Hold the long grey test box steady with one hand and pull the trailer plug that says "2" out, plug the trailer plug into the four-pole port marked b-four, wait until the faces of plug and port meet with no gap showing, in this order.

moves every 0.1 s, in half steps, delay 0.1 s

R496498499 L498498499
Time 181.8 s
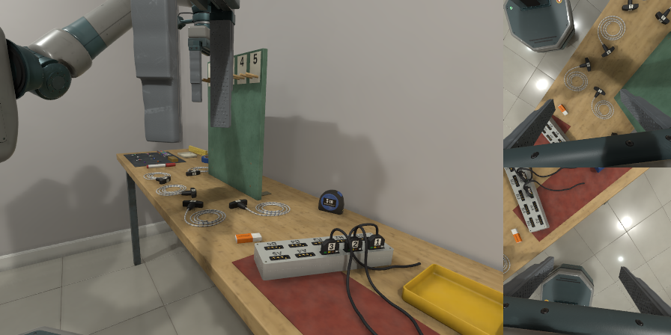C513 R487507315500600500481500402128e429470261 L469500438500600500519500598128e409415496

L497498497498500499500
L495502485494496498500
L492504465484490496500
L486508439472482494500
L480506416459472495500
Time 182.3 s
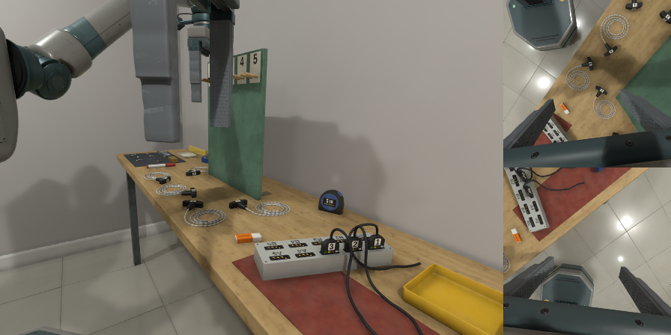C513 R487507315500600500481500402128e429470261 L469501434501600495516505599128e409416498

R498498499 L472502393448464496500e493538540
L465490376438458500500e493548548
L457476364430454506500e490556554
L450456364425452512500e487560557
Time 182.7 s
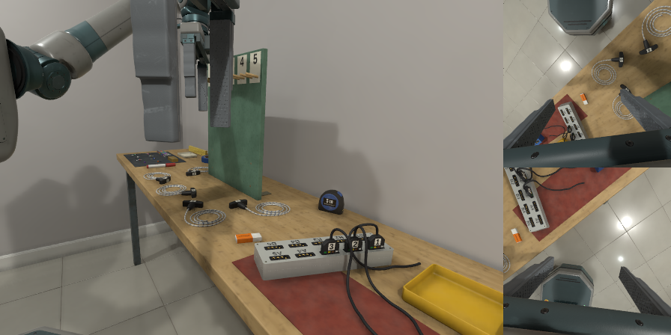C513 R487507315500600500481500402128e429470261 L464501417507594467496534594128e407422506

L446440371422452520500e485564556
L442426382423454524500e484564554
L443420400426458528500e486564550
L447420418432466528500e488560544
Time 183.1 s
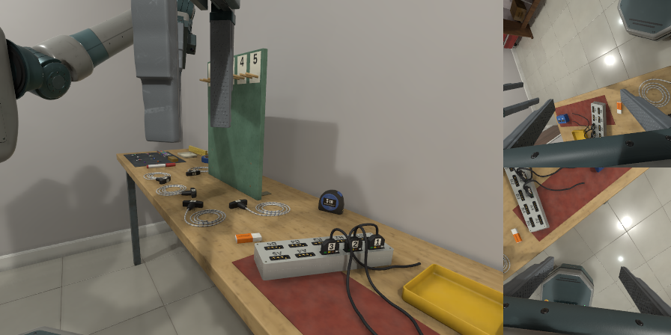C513 R487507315500600500481500402128e429470261 L455492396512573433467567566128e403432514

L455426438443474528500e490552539
L463440456455480524500e494544528
L474456473468488518500e497532518
L482476485481494510500e502524511
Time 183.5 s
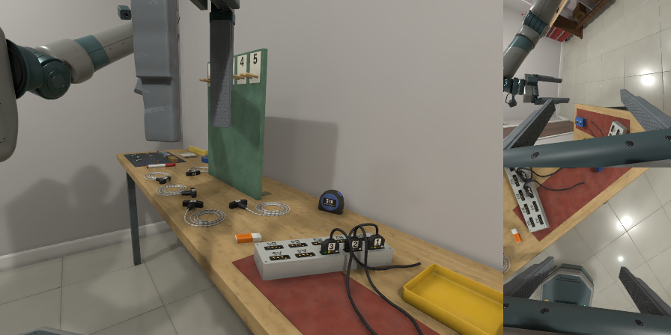C513 R487507315500600500481500402128e429470261 L449481386515551415448577536128e401439519

hold
L495496496
hold
hold
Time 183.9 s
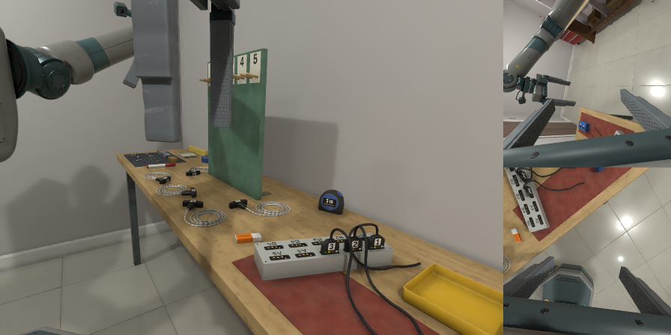C513 R487507315500600500481500402128e429470261 L447479385515546413445577531128e401440520

hold
hold
hold
L494496498
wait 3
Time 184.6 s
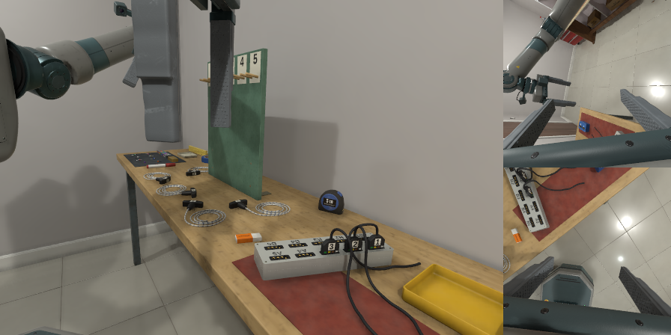C513 R487507315500600500481500402128e429470261 L447478385515546412445577531128e401440520

hold
L508510520499494497489
L520524548496490494478
L536538580493482489500
L545546598490480488489
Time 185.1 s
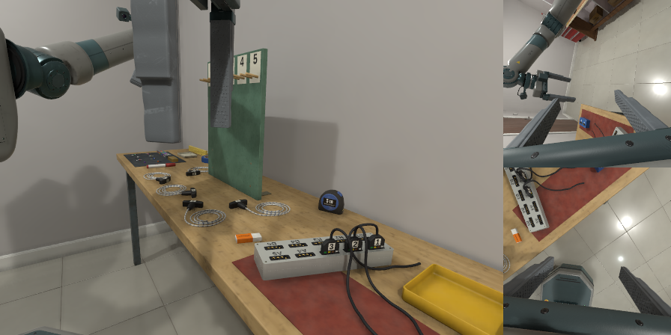C513 R487507315500600500481500402128e429470261 L450482391520544412445579527106e397447525

L543546591492480488500
L538542574493482491500
L533536559496484492500
Re501500503 L535538556496484494489e489678519
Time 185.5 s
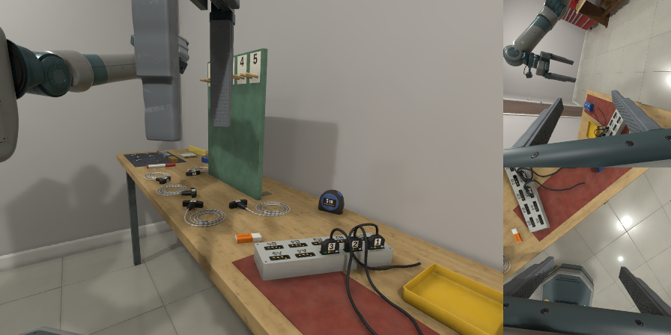C513 R487507315500600500481500402128e429470261 L458489405532537413448584517095e389471534

L543546563496480494500e492714504
L556556572495474496489e484712492
L570570575494466498500e475660482
L581582569495462502489e471606485
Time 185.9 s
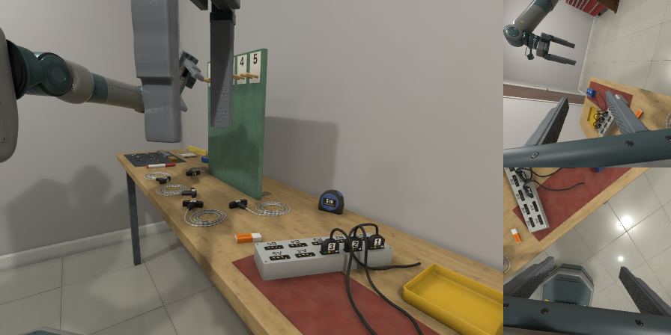C513 R487507315500600500481500402128e429470261 L467498416544533417449586507073e387506534

L588590550496460509500e488544493
L592592532497458514489
L583582512498462516500
L567566497500470517500e551512483
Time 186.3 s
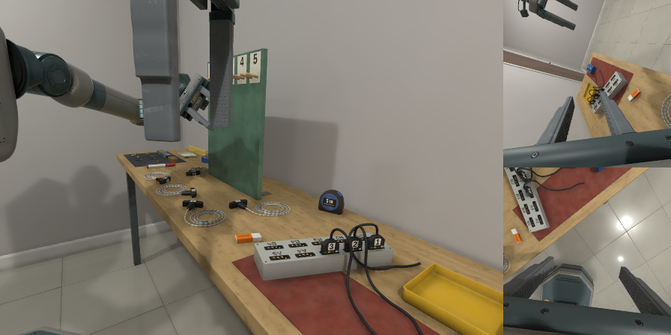C513 R487507315500600500481500402128e429470261 L482514423560535428443582492051e387512532

L554550488500476517500e560560465
L548544481500480517489e566586450
L554550471501478520500e581600432
L564558455501476526500
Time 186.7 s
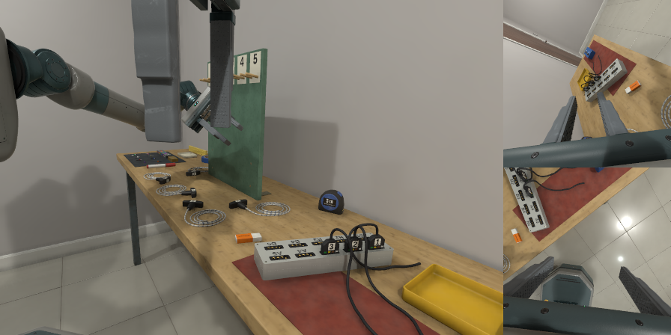C513 R487507315500600500481500402128e429470261 L492523421565541436436575484040e397523525

R504504506500498496491 L574564440501474532500
R518516522500494489500e504496508 L581566426499474536500
R531532544497490480483e502482511 L581564415501476539500
R545544562496486471500e504480517 L579562410500478540500
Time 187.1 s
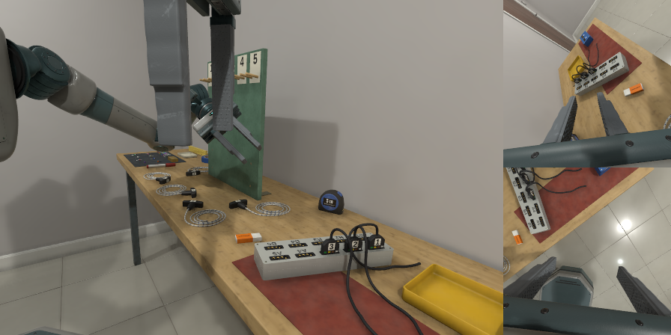C513 R490510319505600499483500401109e429469262 L505534409564554445425561474040e417538506

R554552573496484464490e509496521 L578558405502480541500
R560558580498482461500e519522529 L579554403501482543500
R561566583500480460491e523540530 L581552404499486542500
R561572583500480460500 L583548405497490544500
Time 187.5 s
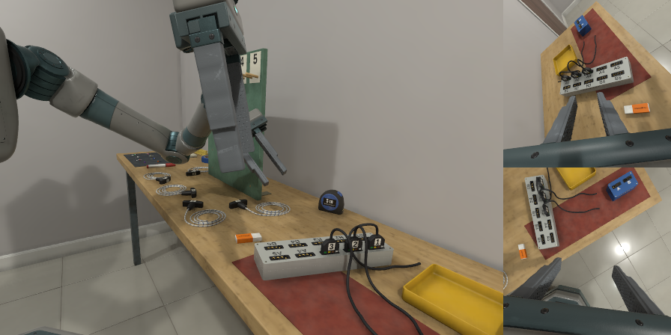C513 R501521333528596498494500400090e432470266 L521545391552571452415538465040e437541482

R558574584500480460500 L586546413495496543500
R556574583502482460500 L591540421493500542500
R554572578503482463500 L593534439490506537500
R548568571504484467500 L589524463488512532500
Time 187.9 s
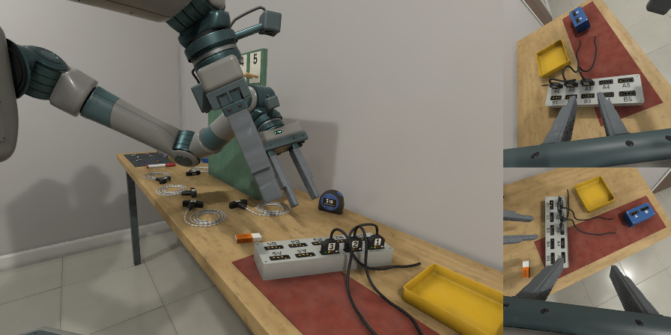C513 R510533345546589502504500400090e435479271 L535552379535579449408518464040e451535460

R543562563503486469500 L585516485486516525500
R542564565505486470500 L575510505487518519500
R546570571506484468500 L566506516487518512500
R549578574506484466500 L547502518489514507500
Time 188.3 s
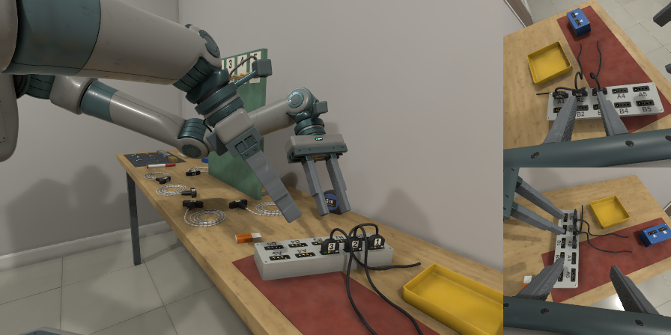C513 R518544356560579508512501401090e437489276 L548554378518579441403502474040e459524447

R549578576506484466500
R541570567506486468500 L510500508
R533554555505488474500
R521536536503492482500
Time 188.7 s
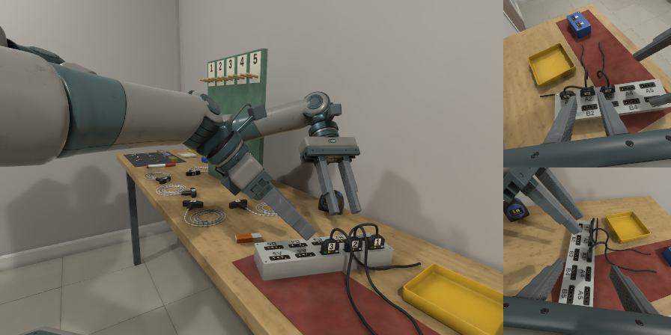C513 R526557368572568515521500402090e438501282 L552555379515577438403500477040e461519444

L497498501
R502506505502498494500
hold
hold
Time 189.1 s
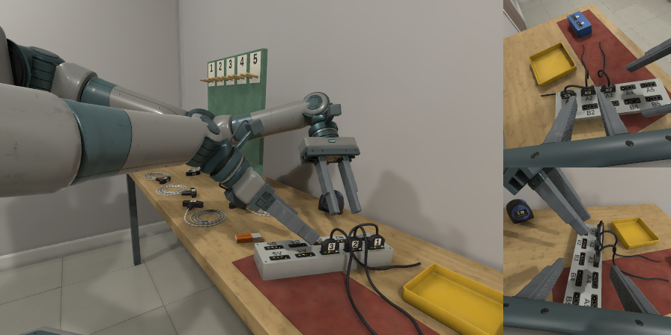C513 R528559370575564518523500403090e438505284 L552555379515577438403500477040e461520445

hold
hold
hold
R497496497
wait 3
R513510500 L497508490
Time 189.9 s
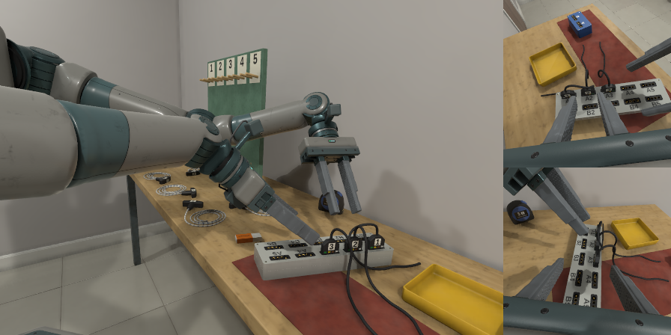C513 R528559370575564518523501403090e438505283 L552555379515577438403500477040e461520445

R528526504497500501500 L500520483499500502500
R546542509 L500532477
R556550510 L501536475
R558550511 L501532475498502499500
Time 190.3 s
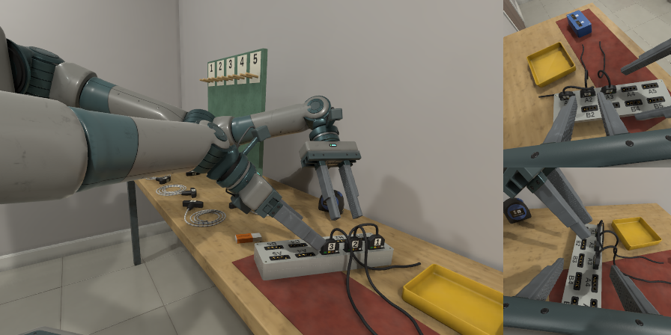C513 R533564371574565517523500403090e439507289 L552559377514577438403499477040e461520441

R555546512 L501526475
R543536510 L502520477
R533528508 L500518478
R526520505 L500516478
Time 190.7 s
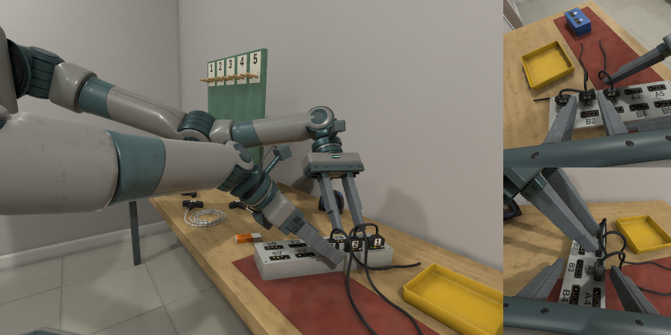C513 R542572373574565517523500403090e440511297 L553564373514576437402499478040e461521437

R520516503501500498495 L501512481
R513510500 L500510483
L499508485
L498504489
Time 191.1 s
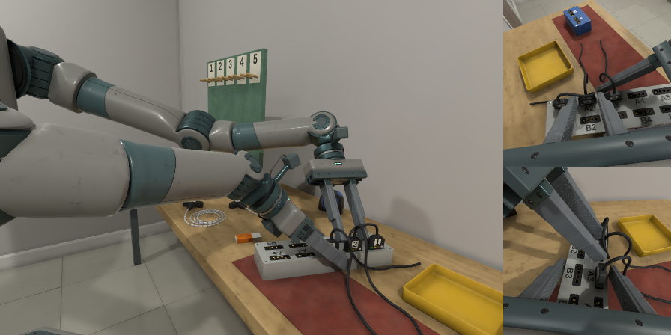C513 R546575374574564517523500403085e440512300 L554566370514576437402499478040e462520434

hold
hold
R498496499500500500460
R498496499500500500460
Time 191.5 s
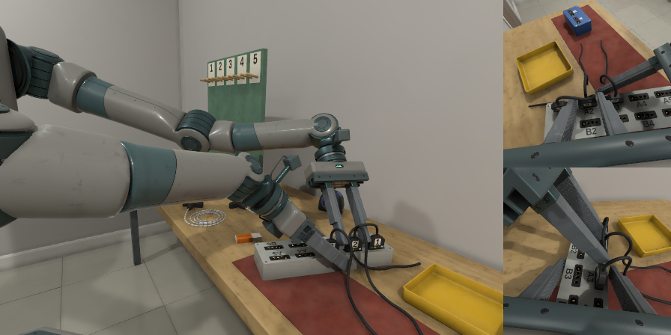C513 R546575374575564517523500403081e440512300 L554567369514576437402500478040e462520434

R497496497500502500490
R497496497500502500490
R497496497500500500490
hold
L496498499500500500460
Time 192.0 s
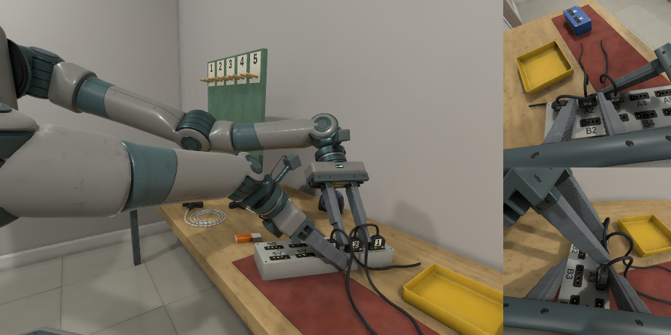C513 R546575374575564517523500403075e440512300 L554567369514576437402500478040e462520434

hold
hold
R498496499
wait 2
R494512498501500503500 L496490499
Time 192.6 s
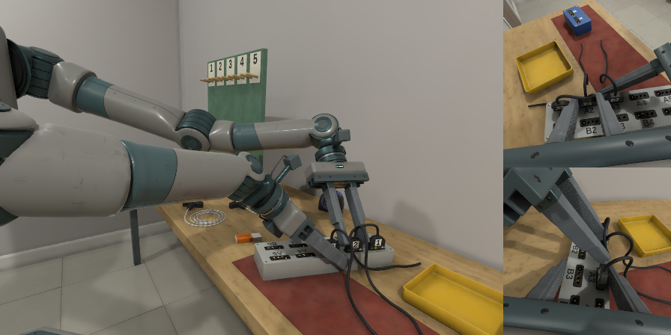C513 R546575374574565517523500403075e440512300 L554567369514576437402499478034e462520433

R491524496502500507500 L497484497498500499500
R488534498 L499478497
R486540497503502510500 L500470496
R486544497502502511500 L501466496
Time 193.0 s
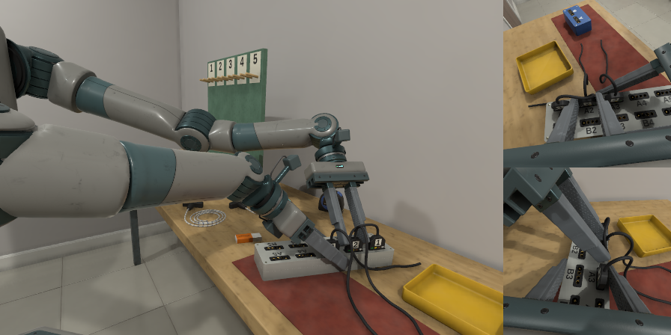C513 R546575374575564517522500403075e440512300 L554567369514577437402499478034e462519433

L501462496494500498500
R486544497 L501458496
L501460496
L501466496
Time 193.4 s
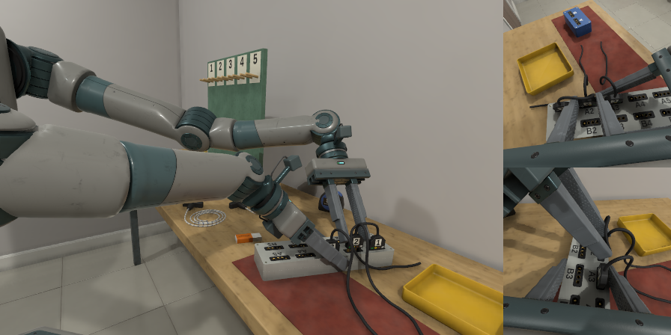C513 R546575374574565517522500402075e440512301 L555561368514575436402500478034e463517433

L497498503
R488538498 L497494503501500503500
R488536498 L494488504503500503500
R488534498502500507500
